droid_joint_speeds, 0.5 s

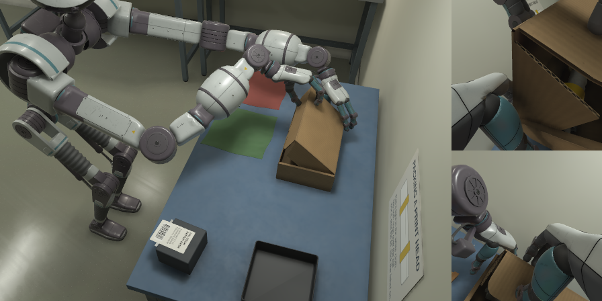R joints 99 8 -58 81 9 -78 56, 964 113 1036, 43 -1 -90, 90 -2 43, 49, tips 21 23 153, 30 92 155, 6 92 154. L joints 106 21 -58 35 96 -49 -49, 1088 174 916, 26 -17 -95, -66 68 -30, 105, tips 21 5 154, 30 -121 154, 6 -121 154. Torso joints 385. Base. Camera 998 -1006 1939, -20 65 -74, 96 29 0

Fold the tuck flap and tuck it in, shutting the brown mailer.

[-0.09, 0.04, -0.05, 0.08, -0.19, 0.09, 0.10, 0.61, 0.002, 0.003, 0.000, 0.000, 0.000, 0.000, 0.000, 0.000, 0.000, 0.00, 0.00, 0.00, 0.00, 0.00, 0.00, 0.00, 0.12, 0.000, 0.000, 0.000, 0.000, 0.000, 0.000, 0.000, 0.000, 0.000, 0.000, 0.000, 0.000, 0.000]
